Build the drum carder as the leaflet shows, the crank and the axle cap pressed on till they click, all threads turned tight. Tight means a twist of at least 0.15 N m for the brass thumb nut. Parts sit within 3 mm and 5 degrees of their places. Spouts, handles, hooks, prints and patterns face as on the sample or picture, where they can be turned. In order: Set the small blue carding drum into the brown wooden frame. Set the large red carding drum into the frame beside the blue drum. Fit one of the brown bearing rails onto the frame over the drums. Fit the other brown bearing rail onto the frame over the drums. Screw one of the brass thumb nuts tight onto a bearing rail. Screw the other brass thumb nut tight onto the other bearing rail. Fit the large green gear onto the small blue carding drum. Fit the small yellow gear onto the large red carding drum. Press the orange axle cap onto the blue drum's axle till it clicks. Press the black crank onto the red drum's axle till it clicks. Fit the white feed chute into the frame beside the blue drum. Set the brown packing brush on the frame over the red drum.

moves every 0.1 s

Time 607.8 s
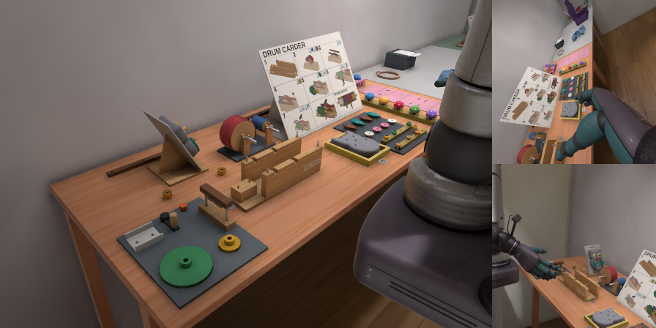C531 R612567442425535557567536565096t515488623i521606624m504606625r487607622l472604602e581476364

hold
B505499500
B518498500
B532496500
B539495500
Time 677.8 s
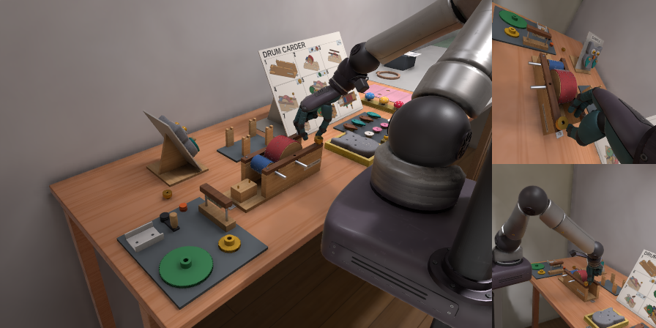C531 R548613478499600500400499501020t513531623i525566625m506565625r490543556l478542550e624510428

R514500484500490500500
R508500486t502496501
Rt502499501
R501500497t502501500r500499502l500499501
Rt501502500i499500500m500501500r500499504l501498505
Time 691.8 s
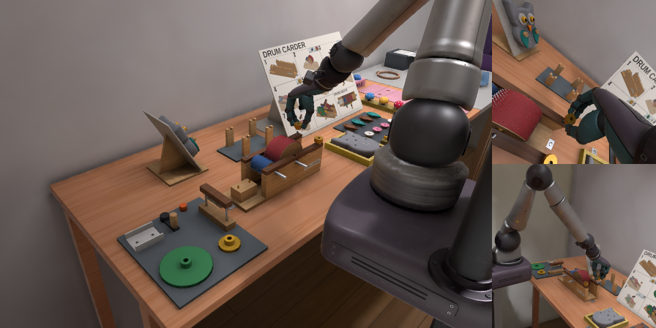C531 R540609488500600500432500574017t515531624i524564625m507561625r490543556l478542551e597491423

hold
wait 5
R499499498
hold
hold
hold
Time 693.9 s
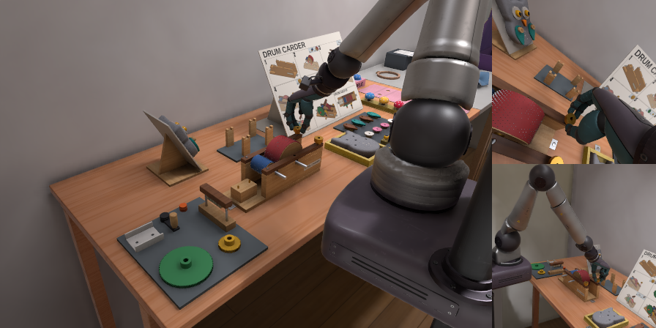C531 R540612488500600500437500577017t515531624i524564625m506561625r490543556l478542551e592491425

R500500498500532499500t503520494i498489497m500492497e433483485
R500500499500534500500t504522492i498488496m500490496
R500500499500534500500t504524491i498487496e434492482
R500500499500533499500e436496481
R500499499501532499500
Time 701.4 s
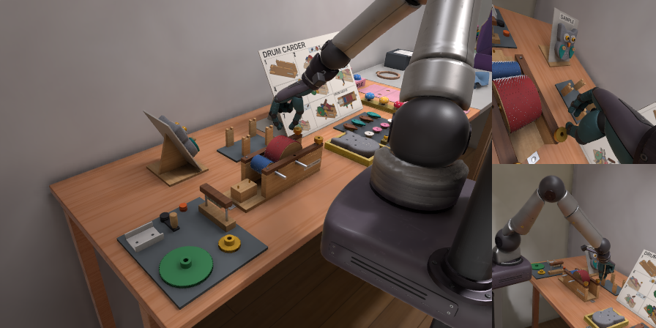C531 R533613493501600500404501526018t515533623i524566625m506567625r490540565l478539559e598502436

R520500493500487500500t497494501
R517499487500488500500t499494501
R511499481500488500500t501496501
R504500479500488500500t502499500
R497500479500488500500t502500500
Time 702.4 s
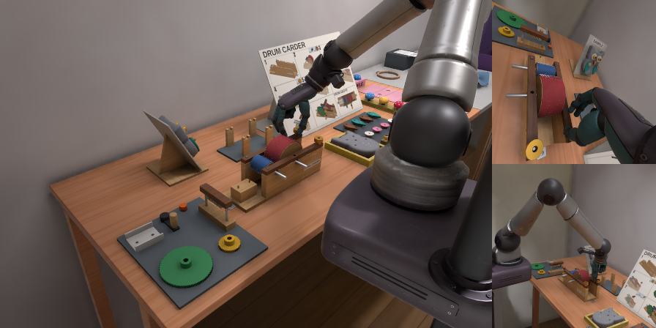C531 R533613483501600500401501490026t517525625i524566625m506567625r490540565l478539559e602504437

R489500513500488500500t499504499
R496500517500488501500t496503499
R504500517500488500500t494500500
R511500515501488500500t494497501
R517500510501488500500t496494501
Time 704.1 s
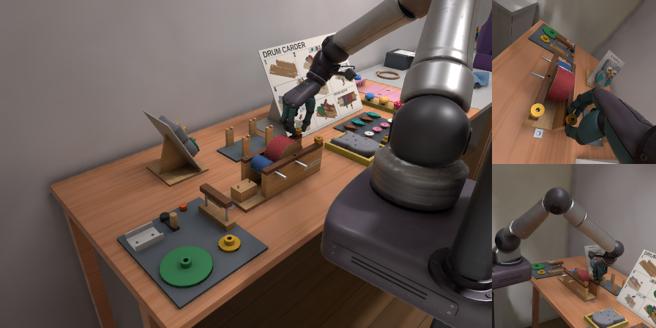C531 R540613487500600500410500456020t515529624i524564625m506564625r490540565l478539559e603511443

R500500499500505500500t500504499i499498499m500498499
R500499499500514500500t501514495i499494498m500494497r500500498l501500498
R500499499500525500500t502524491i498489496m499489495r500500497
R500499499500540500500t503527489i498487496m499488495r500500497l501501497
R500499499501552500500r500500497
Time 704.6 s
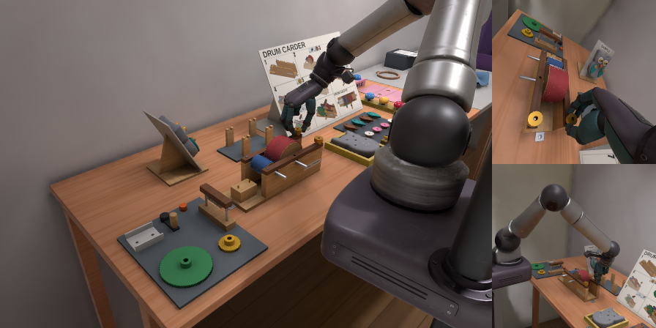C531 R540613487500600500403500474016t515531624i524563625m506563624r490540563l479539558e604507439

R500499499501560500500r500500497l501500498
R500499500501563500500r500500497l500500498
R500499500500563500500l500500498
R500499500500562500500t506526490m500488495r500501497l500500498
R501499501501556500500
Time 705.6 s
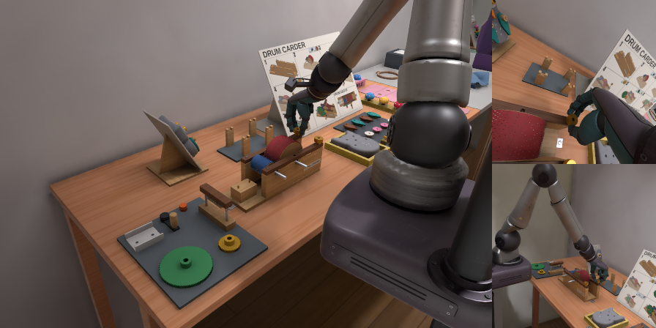C531 R539613487500600500458500591015t509532623i524560624m507564625r490541557l478541552e583489424

hold
hold
R502499501500517499500t515527489m499486494r499501499e475495495
R501499502500534500500
R501499502501549499500
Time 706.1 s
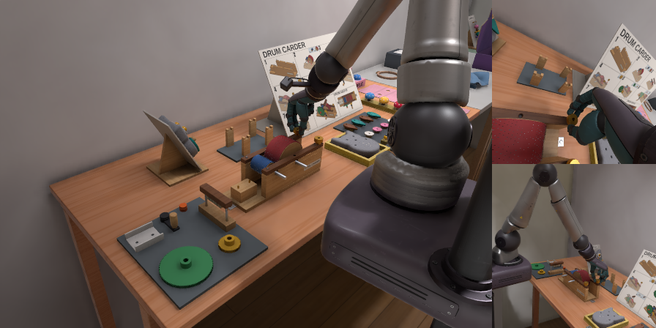C531 R539613487499600499472501596015t510532623i524560624m507564625r490543556l478542551e577488423

R502499502501555499500t516527489e451499495
R503499501500551499500
R503499500499535499500t518528489
R503499499499518499500t520528488
hold
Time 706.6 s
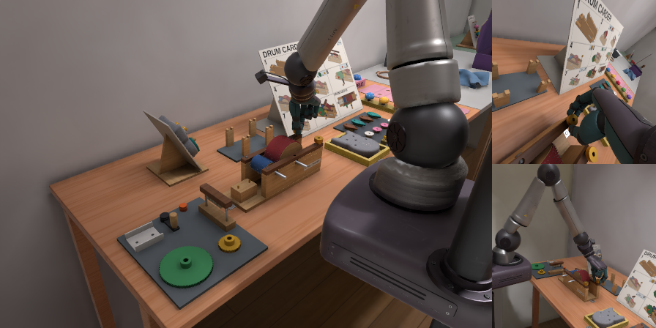C531 R539613487499600500530500595014t507532623i525559624m507564625r490543556l478542551e564488422

R503499500
Rt521527489i496490496m498485493
hold
R503499500500513500500
R503499500500529500500
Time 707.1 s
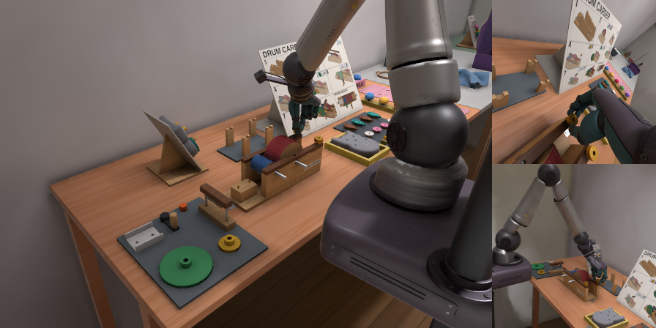C531 R539613487500600500535500594014t507533623i524560624m505564625r490543556l478542551e563488422

R503499500500543500500
R503499500499549499500
R503499499499540499500
hold
hold
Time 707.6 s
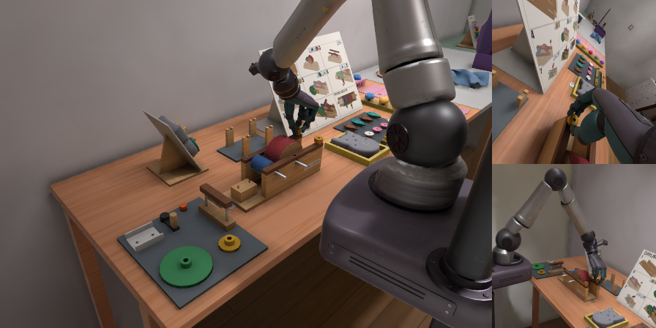C531 R538613488499600500577500564013t505533622i524558624m505565625r490543556l478542551e557493428

hold
R504499497499503500500
hold
Rm500483492
hold
Rt515518495i498494498m500488496
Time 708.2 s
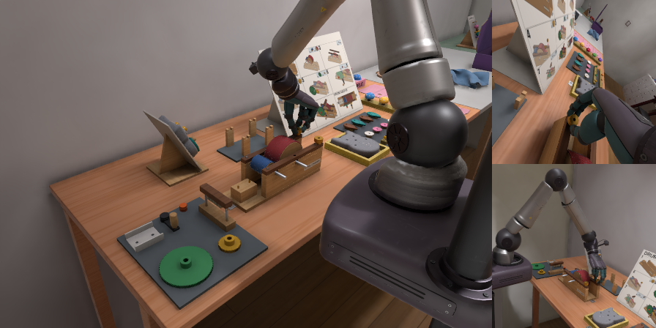C531 R538613488499600500580501560013t504533622i524558624m506565625r490543556l478542551e557493428

R504500497t504504499i499499499m499497499
Rt500498500i500502500m499501500
Rt501496500i500504500m499503500
R505497498t503492501i500508501m500506500r500500501l500500501
R505490498t507491501i499512501m500508499r500499504l501498504
R505481499t508493502i499514502m501504500r501497505l500499503
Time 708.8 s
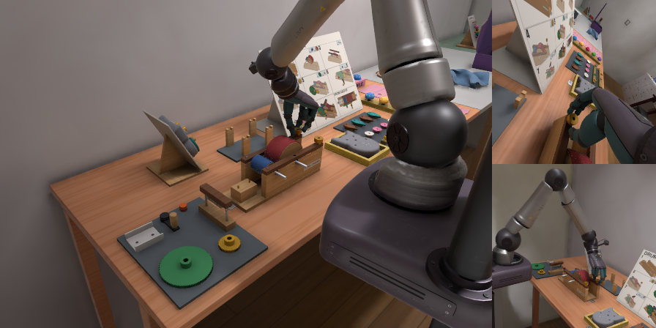C531 R539613487500600500581500559028t507526623i525565625m505572625r490542557l478541552e558493428

R501475500t507497501i498510501m501499500r500498506l501498505
R499477501t504499501i499502500r500500504l500500503
R499484501t503500500i500498500r500500504l500500503
Rm500499500r500500502l500500502
Rr500500502
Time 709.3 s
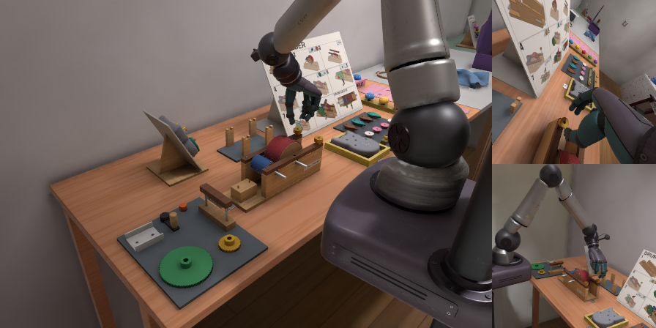C531 R540605487500600500581501559034t514523624i524572625m506571625r490540564l478540557e560489423

Rr500500502l501500501
Rl501500501
hold
Rl500499501 B494501500
B482503500
B466505500
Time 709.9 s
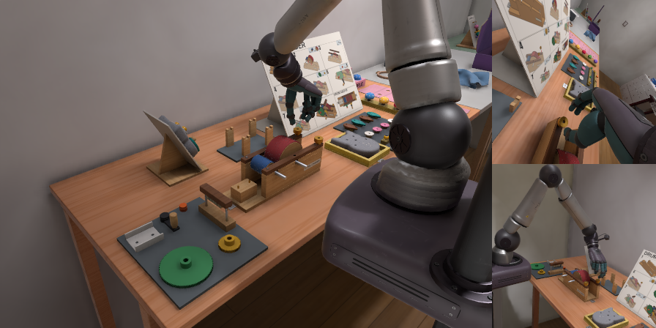C531 R541605486500600499581501559033t515523624i524571626m506571625r490540566l478539560e562489421

R503498496501500500500 B453507499
B444508499
B442508499
B445508500
B453507499
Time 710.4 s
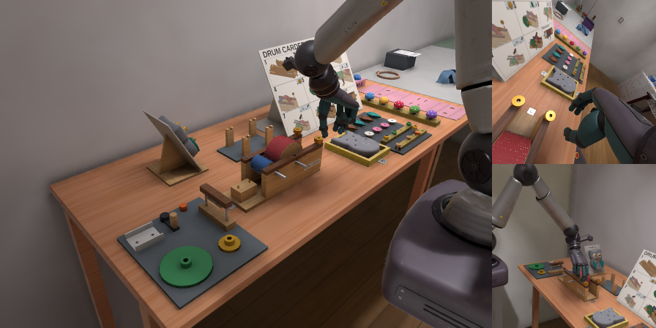C531 R560604464500600500581500559033t515523624i524571626m506571625r490540566l478539560e580489400

B465505499
B481503500
hold
hold
hold
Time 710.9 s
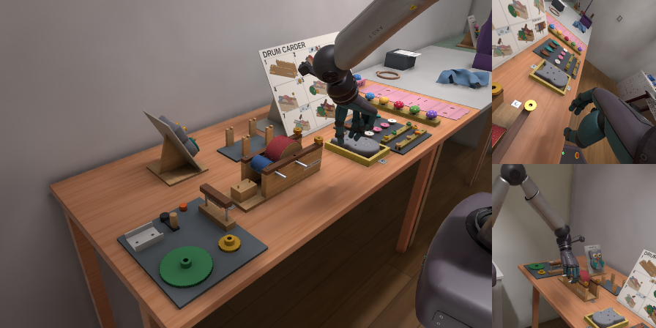C531 R566605457500600500581500559033t515523624i524571626m506571625r490540566l478539560e587489393

hold
hold
B500500500
Rt500496501i499505501m500496498
Rt500486502i497516502m499483487
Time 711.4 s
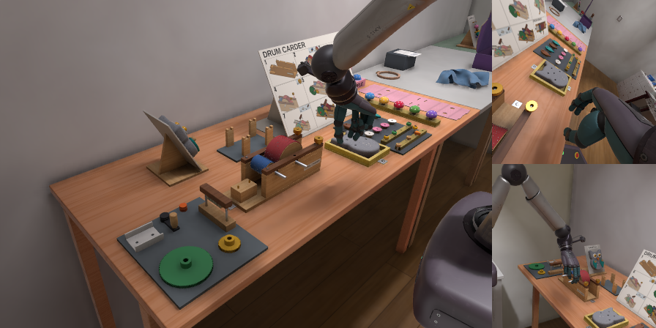C531 R566605457500600500581500559034t515522624i524572626m506570625r490540566l478539560e587489393

Rt500474501i496527500m499475469
Rt501471498i495526497m500479461
Rt500479497i494517496m501491470
Rm501498481
hold
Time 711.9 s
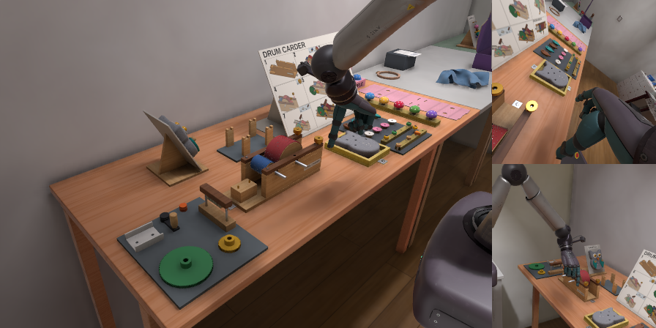C531 R566605457500600500581500559070t515489623i516604624m506543579r490540566l478539560e587489393

Rt500499500
Ri500501500
hold
hold
R496496495t500505501i500490502
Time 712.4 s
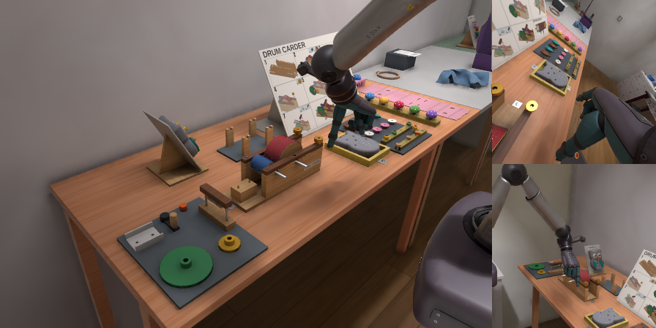C531 R566605457500600500581500559072t515488623i515606624m506543575r490540566l478539560e587489393

R489493489502499502500t500511501i500488502
R476494477506496505500t500515501i500487501
R465498466511494509500t500513500i500488500
R455504455515491513500t500512500i500489500
R449508450516488516500t500513500i500489500
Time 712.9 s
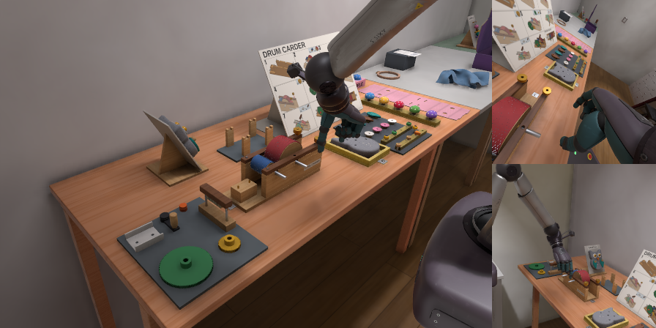C531 R553604446489599513576500565040t515508624i515584626m506543575r490540566l478539560e585486386

R446511447514486517500t500513500i500489500
R445512447511485517500t500511500i500489500
R444513447508484515500t500507500i500495500
R444513448505484513500t500501500i500497500
R444514449502483509500t500498500i500498500
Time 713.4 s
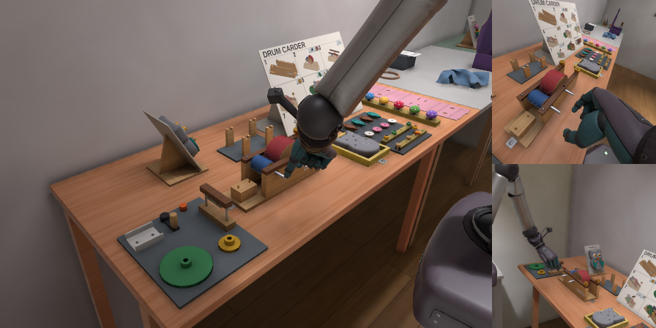C531 R528609424464591521558505581023t515520624i515573626m506543575r490540566l478539560e576486380

R444514450500483506500t500504499i500492499m500500499r500500499l501500499
R443514451499483503500t500501500i499499500r500500499l501500500
R442513450499483502500t500502500r499500500
R443514450501484501500i500503500r500500501
R443514450502484501500
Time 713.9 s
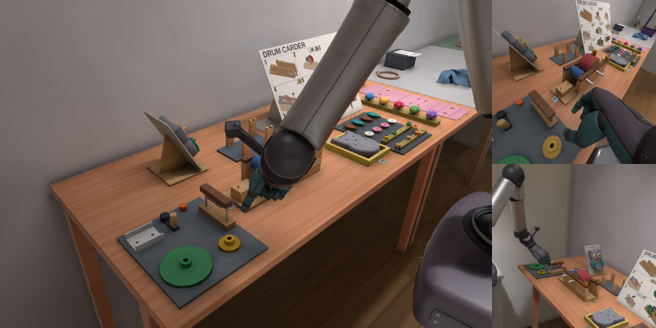C531 R502615403457589511537506593020t515522624i515571625m506543574r490540566l479539560e562492381

R443515450504486502500
R443516451505487503500
R448517453505489505500e455532489
R454518459505490505500
R466517470504493504500
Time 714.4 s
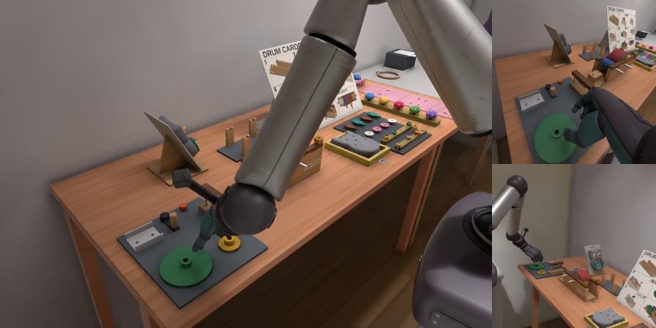C531 R481622384452587509521502598020t515522624i515571625m506543574r490540567l479539560e543504377

R477515481502496503500
R489510491
hold
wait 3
R501499500
hold
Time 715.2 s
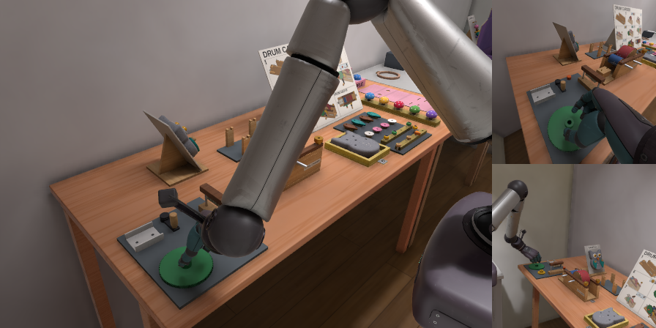C531 R474626379449586509517500598020t515522624i515571625m506543574r490540567l479539560e536509375

R501499501
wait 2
R502505502501500500500
R501512504
R500517504
R499517502
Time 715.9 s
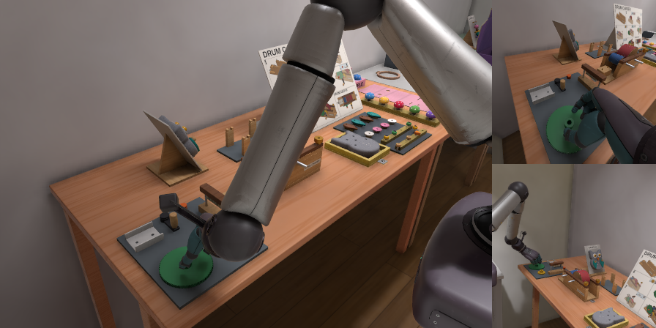C531 R474629381449586510518499598020t515522624i515571625m506543574r490540567l479539560e535512375

R500511500
R500505500
hold
hold
hold
R501500500t500505500i500496500
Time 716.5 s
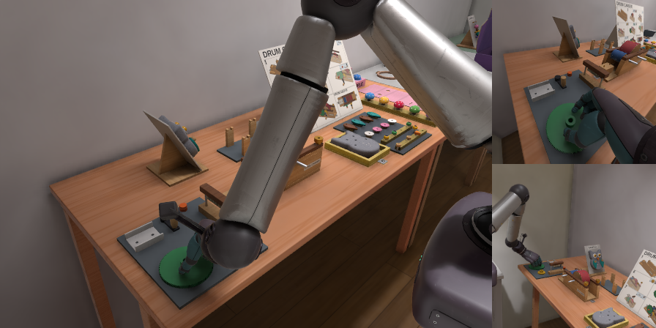C531 R474632381449586510517499598020t515522624i515571625m506543574r490540567l479539560e533514375

hold
Rt500505500i500496500
Rt500504500i500495500
Rt500504500
Rt500504500i500495500
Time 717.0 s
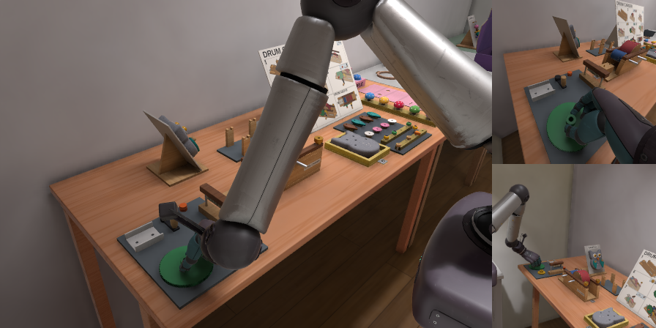C531 R474632381449586509517499598009t516529625i515565626m506543574r490540567l479539560e533514375

Rt500504500i500495500
Rt500503499i500496499r500500499
Rt500510497i501489497m500501498r500500497l500501498
R502499500t501518494i503483494m500500497l500500497
R502491500t501513496i502487496m500500497r500500497l501500497
R502481501502498501500t500507498i501493498m500500497r500500497l501500497
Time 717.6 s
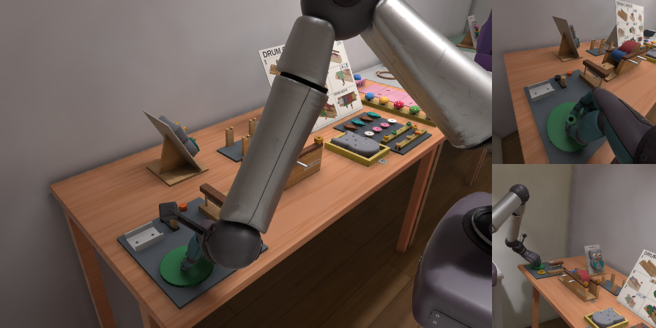C531 R474632381449586509517499598007t515531624i516563625m506543571r490540563l479539557e533514375

R505465503507492501500m500500497r500500497
R511454507514485502500t501508498m500500497r500500497l500500498
R522454516522477502500t501510497i501491497m500500497r500500497l500500498
R534462524528471502500t502512496i502489496m500500497l500501498
R541477529532469501500t502514496i502487496m500500497r500501497l500501498
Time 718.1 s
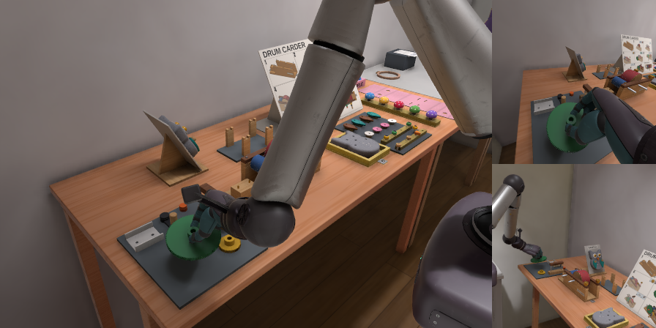C531 R480616386445582516494477597008t515531624i515563625m507544566r490540559l479540553e542502372

R544487531533468500500t502516495i503485495m500500497l500501498
R543496530534469499500t502517495i503483494m500501498
R542500529534469499500t502518494i503482493m500501498r499501499l500501499
R542503528535470498500m500501499
R541504527536471497500r500502499
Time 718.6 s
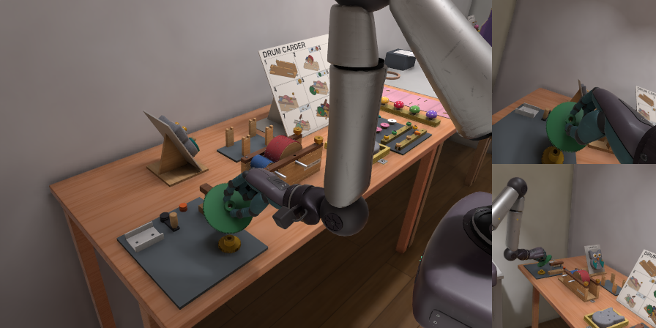C531 R495613398437573527458439568008t516531624i517562625m507545563r490541557l478541551e539508376

R541505528537472496500
R541506528537473495500
R542507529537474494500e486550533
R542508531538475493500e514534558
R544509533539476493500e539518574
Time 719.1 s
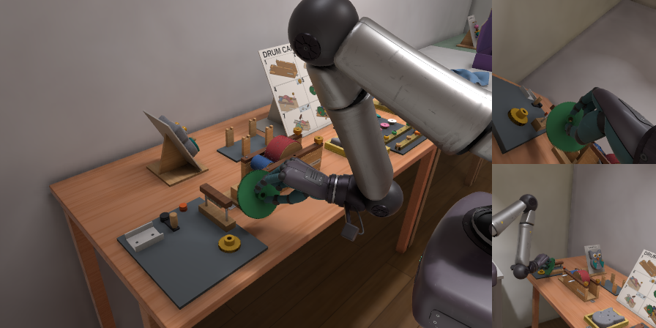C531 R512615411430561536437423507008t516531624i517562625m507545563r490543556l478541551e531527389

R546509536539478493500e551509572
R546510537538480492500e550506558
R542511537534483492500e546503545
R530511532525487494500e538501533
R518510525515492496500e530500523
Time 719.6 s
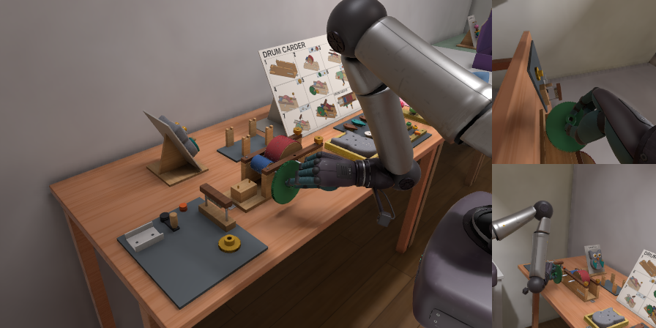C531 R530619426424547545435443449008t516531624i517562625m507545563r490543556l478541551e551530414

R507507515507496498500t502516495i501486495l500501500e518499513
R502503507503499499500t502510498i500492498
Rt501508498i500494498
hold
Rt500508498
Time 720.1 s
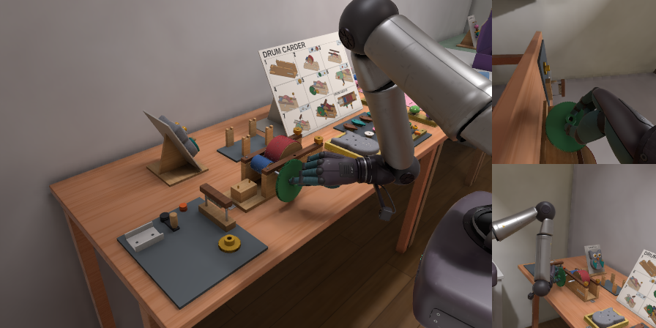C531 R533621432423545545437450441008t517531624i515563625m507545563r490543556l478542551e556530417

Ri501492498
hold
hold
R500500499
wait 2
R501500498502501501500e503500502
R501500497503502503500e509501506
R502500496505503504500e513503509
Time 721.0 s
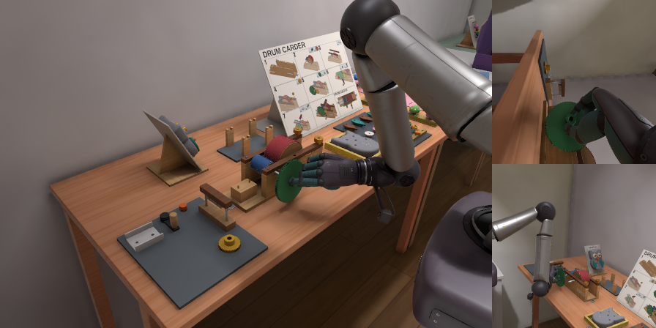C531 R533621431423542547437450441009t517531624i515563625m507545563r490543556l478542551e557530418

R502500496505503505500t499507498e514504510
R502500496505503505500e513505510
R501500496504502504500e512505509
R501499497503501503500e508503506
hold
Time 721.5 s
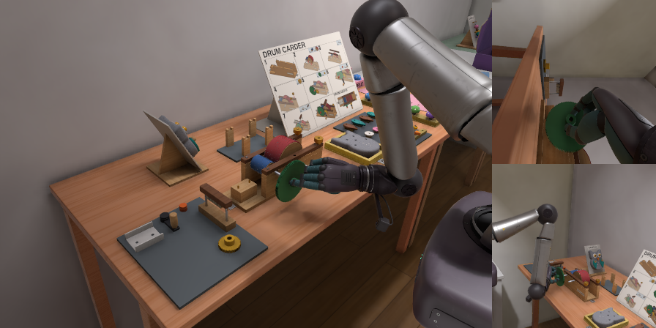C531 R533621430422535552437450440009t516530624i515563625m507545563r490543556l478542551e562532421

hold
R500499499
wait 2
R497499503500501500500e505497501
R494499506e508495502
R491499509e510494502
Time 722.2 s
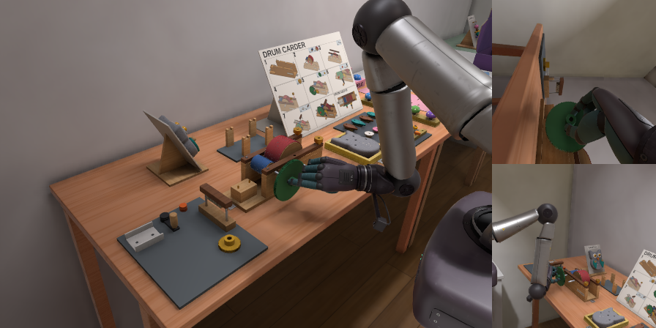C531 R532621431422535553437450440009t516530624i515563625m507545563r490543556l478542551e563531422

R491499510e509495502
Re507497501
R497499503t499510497i501490497
Rt500512497i502488497
Rt500514496i502487496
